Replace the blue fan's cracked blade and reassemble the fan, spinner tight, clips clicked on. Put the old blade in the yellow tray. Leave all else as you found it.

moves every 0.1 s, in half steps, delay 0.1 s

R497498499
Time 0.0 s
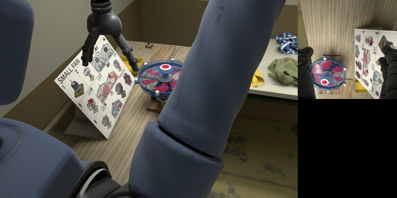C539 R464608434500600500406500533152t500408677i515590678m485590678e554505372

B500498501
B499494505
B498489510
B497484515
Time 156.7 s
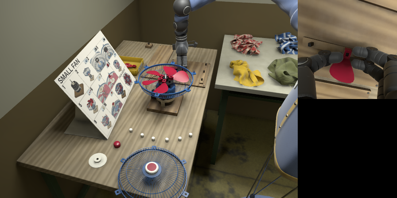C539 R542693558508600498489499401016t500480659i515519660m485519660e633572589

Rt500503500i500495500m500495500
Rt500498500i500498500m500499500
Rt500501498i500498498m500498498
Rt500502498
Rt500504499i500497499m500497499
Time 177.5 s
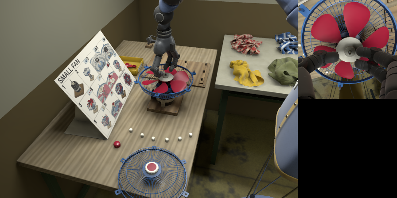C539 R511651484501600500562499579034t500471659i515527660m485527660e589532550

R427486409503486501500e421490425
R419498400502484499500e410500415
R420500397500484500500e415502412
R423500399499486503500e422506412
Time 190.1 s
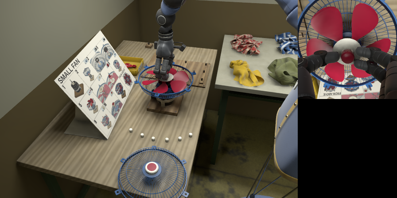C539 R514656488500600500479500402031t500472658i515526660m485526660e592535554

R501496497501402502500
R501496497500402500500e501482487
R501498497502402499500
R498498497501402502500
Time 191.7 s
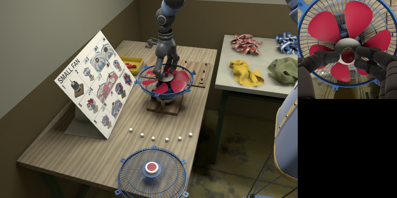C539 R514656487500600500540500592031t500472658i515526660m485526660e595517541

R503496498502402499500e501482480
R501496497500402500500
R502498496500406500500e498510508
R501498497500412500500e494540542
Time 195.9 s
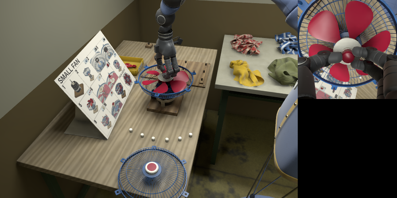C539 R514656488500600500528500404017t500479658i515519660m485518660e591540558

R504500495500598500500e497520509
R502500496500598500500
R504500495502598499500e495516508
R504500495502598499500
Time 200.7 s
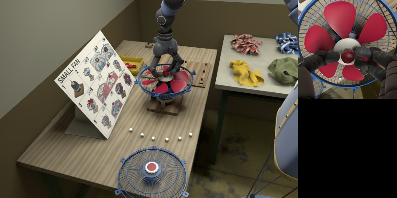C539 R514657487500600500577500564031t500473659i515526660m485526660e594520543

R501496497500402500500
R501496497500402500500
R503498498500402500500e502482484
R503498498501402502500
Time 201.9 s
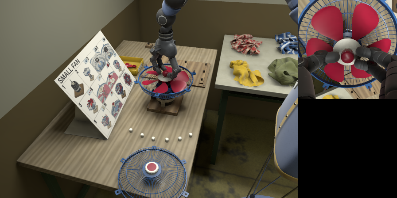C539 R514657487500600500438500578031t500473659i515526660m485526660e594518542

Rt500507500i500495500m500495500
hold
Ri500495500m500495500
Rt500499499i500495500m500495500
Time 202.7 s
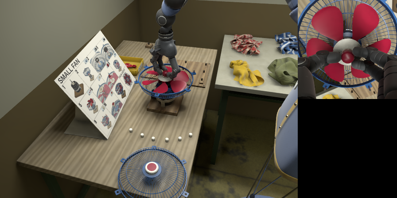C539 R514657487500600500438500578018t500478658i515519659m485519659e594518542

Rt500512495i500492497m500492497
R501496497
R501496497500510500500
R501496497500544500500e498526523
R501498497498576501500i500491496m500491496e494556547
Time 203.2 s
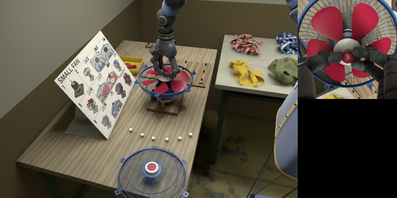C539 R514657487500600501449499586018t500479658i515519659m485519659e594520544

R499498498498592501500
R499498498499596498500
R501498497499598498500
R501498497500598500500
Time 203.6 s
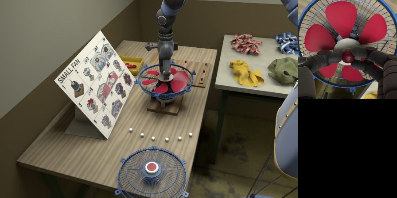C539 R514657487500600500517500599018t500478658i515519659m485519659e593528550

R501498497500598500500e496524517
R501498497498598501500
R501498497498598501500e498522516
R502498499500596500500
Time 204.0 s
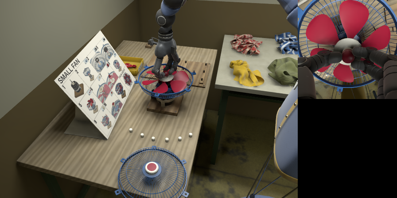C539 R514657487500600500578500563018t500478658i515519659m485519659e592533553

R501498497500598500500
R501498497498596501500e501524516
R503498498498594501500e503506505
R503498498500592500500e501502502
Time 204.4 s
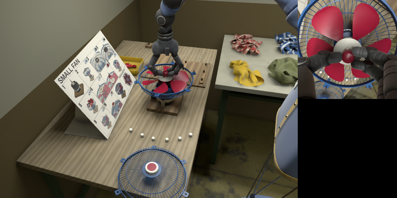C539 R514657488500600500600500497018t500478658i515518659m485518659e591535555

R503498498500594500500
R503498498500596500500e500520514
R503498498500596500500
R502498496501598502500e498520511
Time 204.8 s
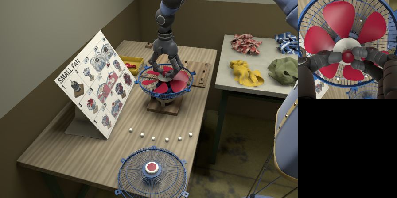C539 R514657488500600500574500433017t500478658i515519659m485519659e591538556

R502498496501598502500
R502498496500598500500e498520511
R502500496500598500500
R504498495500598500500e497518509
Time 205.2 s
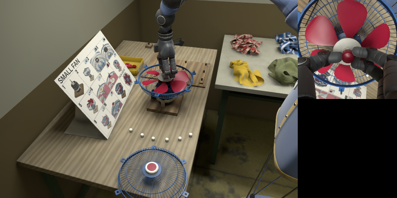C539 R514657488500600500511500401017t500478658i515519659m485518659e591542558

R504498495500598500500
R504500495502598499500e495518508
R504498495502598499500
R503498493502596499500e495518508
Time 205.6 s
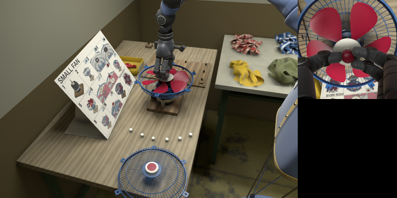C539 R514657488500600500442500418018t500478658i515518659m485519659e590545560

R501500494500598500500
R501500494500598500500e495516508
R501500494502596499500e500484493
R501498494502592499500e504462481
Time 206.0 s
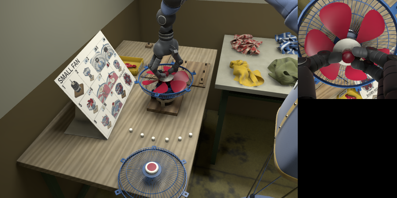C539 R514657488499600500403499477017t500478658i515518659m485519659e590546560

R501498494500566500500
R502498496500530500500e502496499
hold
hold
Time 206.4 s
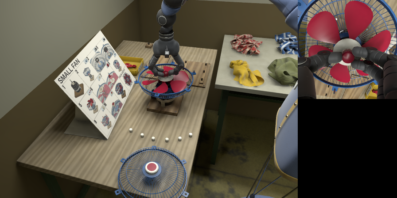C539 R514657488499600500400499508018t500479658i515519659m485519659e591542559

Ri500492496m500492496
Rt500505497i500496498m500496498
Rt500499500i500499500m500499500
Rt500498500i500502500m500502500
Rt500497500i500503500m500503500
Rt500496500i500504500m500504500
R501498497t500495500i500505500m500506500
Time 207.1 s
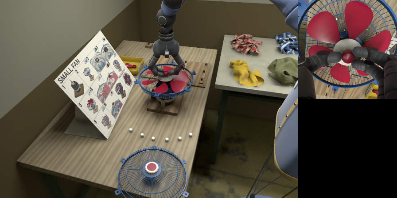C539 R514657487500600500400500507023t500476658i515521660m485521660e590542559

Rt500497500
R501498497i500503500
hold
hold
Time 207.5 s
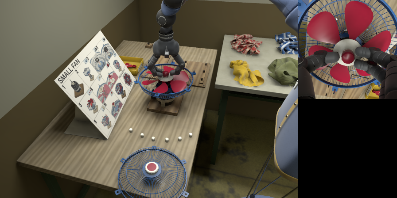C539 R514657487500600500400500507031t500472658i515525660m485526660e590542559

R501498497500476500500
R501498497500442500500e503494498
R501496497500416500500
R501496497500406500500e503486493
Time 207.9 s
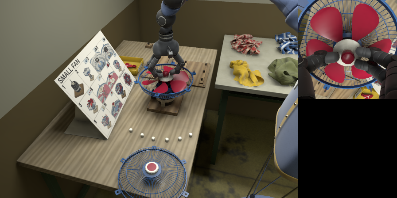C539 R514657487500600500404500471031t500472658i515526660m485526660e591541558

R501496497500404500500
R502498499501402502500
R500498500501402502500e505486492
R499496498502402499500
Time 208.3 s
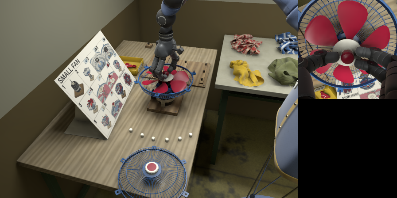C539 R514657488500600500447499415031t500472658i515526660m485526660e592537556

R500496496502402499500e500484488
R501498497500402500500
R502498499500404500500e506486494
R501496497501404502500
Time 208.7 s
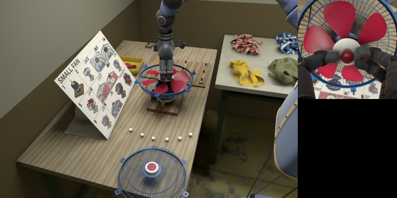C539 R514657488500600500517500401031t500472658i515526660m485526660e592533553

R500496496501402502500e504482488
R501498497500402500500
R501496497500402500500e502484489
R501498497500402500500
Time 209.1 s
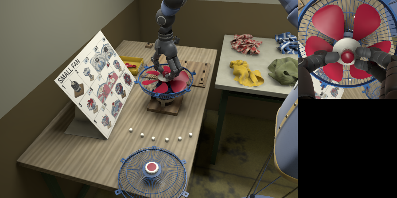C539 R514657488500600500579500438031t500472658i515526660m485526660e593529551

R501498497501402502500e501482487
R501498497501402502500
R502496496500402500500
R502498496500402500500e502484484
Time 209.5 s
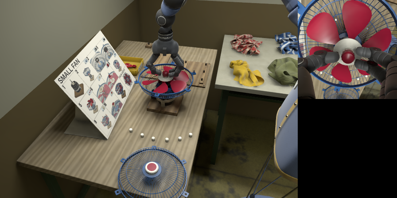C539 R514657488500600500600500506031t500472658i515526660m485526660e593525548

R501498497500404500500
R501496494501404502500
R502496496501402502500e502482484
R503496498500402500500
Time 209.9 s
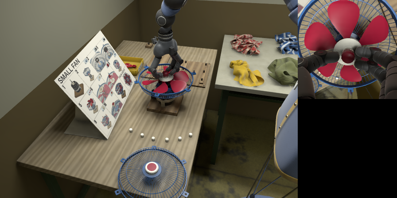C539 R514657487500600500571500571031t500472658i515526660m485526660e594520544

R501496497500402500500
R501498497500402500500e501482480
R502498496500402500500
R503496498501402502500
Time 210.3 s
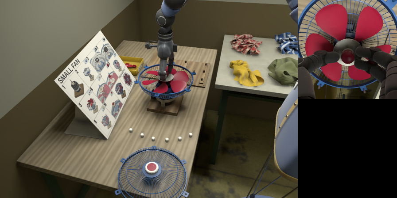C539 R514657487500600500506500600031t500472658i515526660m485526660e594516539

R503496498501404502500e501494494
R503498498500408500500e494530528
R501498497500420500500e493544540
R500500500500456500500
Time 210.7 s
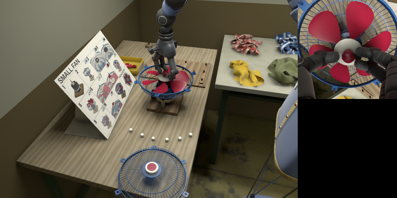C539 R514657487500600500443500582031t500472658i515526660m485526660e595519543

R501498497502486499500
hold
hold
hold
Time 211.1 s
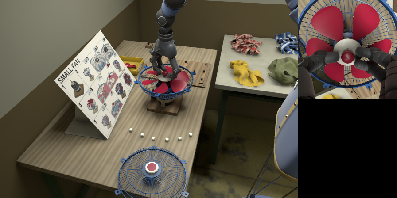C539 R514657487500600500438500578031t500472658i515526660m485526660e594519542

Rt500503500i500499500m500499500
Rt500507500i500495500m500496500
Rt500506500
Ri500495500m500496500
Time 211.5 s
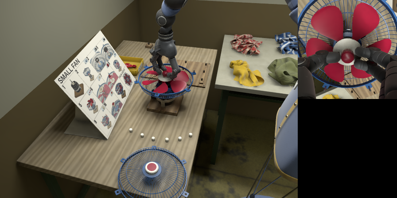C539 R514657487500600500438500578024t500477659i515522660m485524660e594519542

Rt500498500i500495501m500496501
Ri500496500m500496500
Rt500499499i500500499m500501500
Rt500504498i500498498m500499499
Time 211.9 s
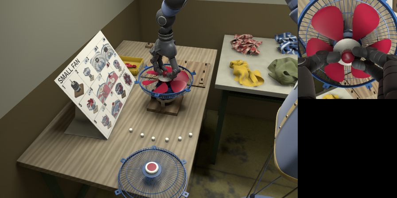C539 R514657487500600500438500579022t500475658i515519660m485521660e594519542

Rt500506497i500497498m500498498
hold
Rt500505498i500496499m500497499
R501496497500526500500t500506498i500495498m500497499
R501498497500562500500t500507498i500494498m500496499e493544538
R501498497500586500500t500508497i500493497m500495498e492560550
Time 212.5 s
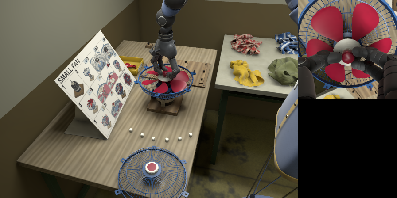C539 R514657487500600500449500586018t500478658i515519660m485519659e593522545

R501498497498594501500t500508496i500491496m500493497
R501498497500598500500t500510495i500490496m500493497
R501498497500598500500m500492497e494522513
R501498497500598500500i500490495
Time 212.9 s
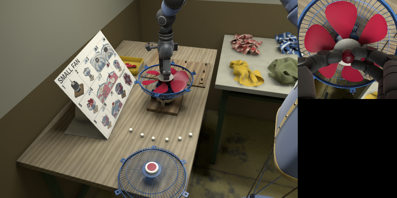C539 R514657487500600500517500599018t500478658i515518660m485519659e592529551

R501498497500598500500
R501498497500598500500e495524515
R501498497498598501500
R501498497498598501500e498522516
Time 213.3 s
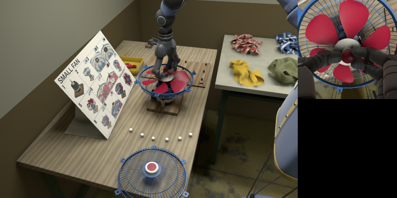C539 R514657487500600501578500563018t500478658i515518660m485518659e592534554

R501498497500596500500
R501498497500594500500e498512508
R501498497500592500500e503504505
R502498496500592500500
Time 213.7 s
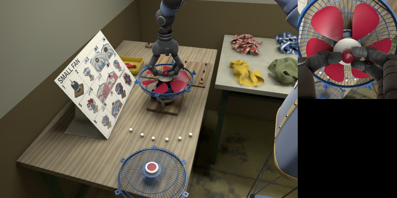C539 R514657488500600500600500497018t500478658i515518660m485519659e591535555

R502498496501596502500e500516512
R502498496501596502500
R502498496500596500500e500520514
R502498496500598500500
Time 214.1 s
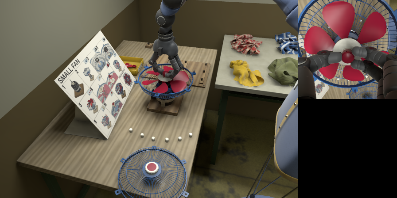C539 R514657488500600500574500433018t500478658i515518660m485518659e591539557

R502498496501598502500e499520513
R502500496501598502500
R502498496500598500500e498518511
R502498496500598500500
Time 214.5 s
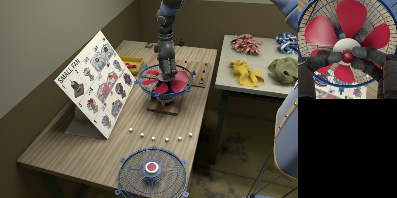C539 R514657488500600500511500401018t500478658i515518660m485518659e590542559

R502500496500598500500e499518510
R502498496500598500500
R502498496502598499500
R502500496502598499500e494518506
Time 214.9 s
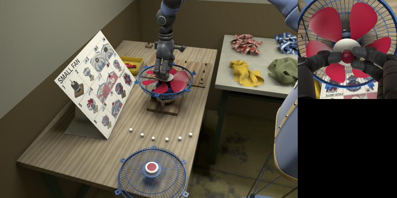C539 R514657488499600499442499419018t500478658i515518660m485518659e590546561

R501500494500598500500
R502498496500596500500e498504501
R502498496502594499500e501468483
R501500494502582499500e503464482
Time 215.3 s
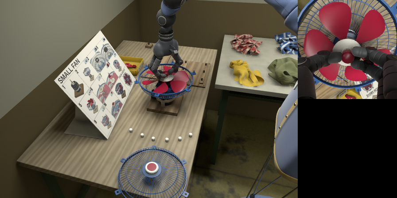C539 R514657488499600500403499477018t500478658i515518660m485518659e590545560

R502498496500548500500
R502498496499516498500
hold
hold
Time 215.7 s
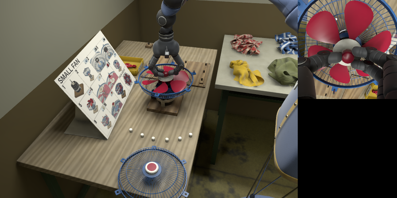C539 R514657488500600500400500507018t500478658i515518660m485518659e590542559

Rt500507496i500493496m500495497
R502498496500500500500t500502499i500498499m500498499
Rt500499500i500501500m500501500
Rt500497500i500502500m500502500
Rt500496500i500504500m500503500
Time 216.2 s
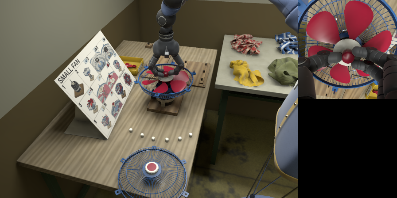C539 R514657488500600500400500507020t500477658i515519660m485520659e590543559

Rt500495500i500506500m500505500
Rt500497500i500506500m500506500
R501498497
Rm500502500
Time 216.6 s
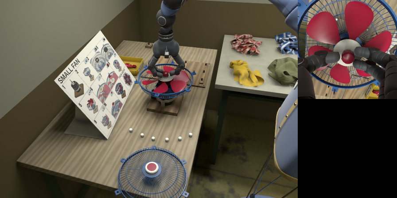C539 R514657487500600500400500507030t500473658i515525660m485525659e590543559

hold
R501498497500492500500
R501498497500460500500m500500501e503494498
R502498499500426500500
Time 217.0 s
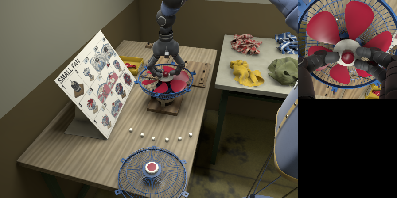C539 R514657487500600500400500501031t500472658i515526660m485526660e590542558

R502496499501410502500
R501496497501404502500e503486493
R501496497500402500500
R501498497502402499500e502484492
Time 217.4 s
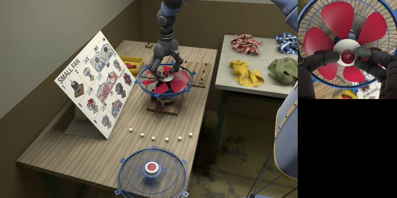C539 R514657488500600500421500439031t500472658i515526660m485526660e591539557

R499498498500402500500
R499496498500402500500e503484491
R502496499501402502500
R501496497501402502500e503484491
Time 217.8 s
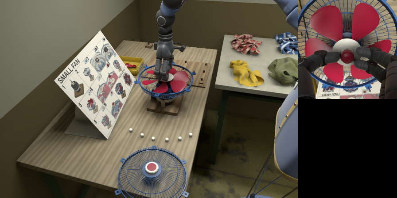C539 R514657488500600500481500402031t500472658i515526660m485526660e592535555

R501498497500402500500
R501498497500402500500e500486488
R501498497500402500500
R500496496501402502500e501482487
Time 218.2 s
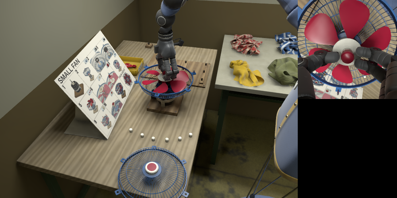C539 R514657488500600500551500414031t500472658i515526660m485526660e592531552

R501496497501404502500
R501496497501402502500e503482486
R501498497500402500500
R501498497500402500500
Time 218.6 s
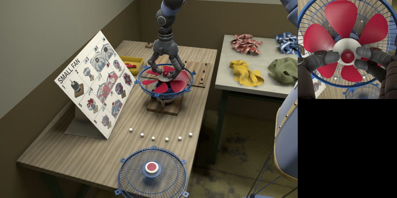C539 R514657488500600500595500470031t500472658i515526660m485526660e593527549

R502498496500402500500e502482484
R502498496501402502500
R501496494501402502500
R501496497501402502500e502482484
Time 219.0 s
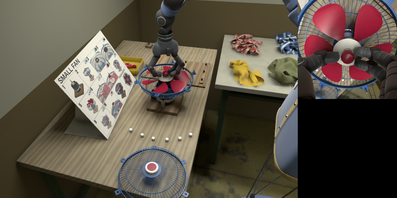C539 R514657487500600500591500540031t500472658i515526660m485526660e594522546

R502498499500402500500
R502496496500402500500
R502496496500402500500e501482483
R502496496501402502500
